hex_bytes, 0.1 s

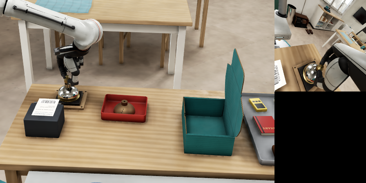R -248 800 1427, -1 100 1, -55 -1 84, 9, tips 25 45 154, 25 86 156, 9 64 88, -14 60 80, -31 59 73. Base. Camera 887, 1 51 86, 100 -3 0

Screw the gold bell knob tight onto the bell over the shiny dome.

80A7FC80E800800800FFF800800800800800800800800800800800800800800800800800800
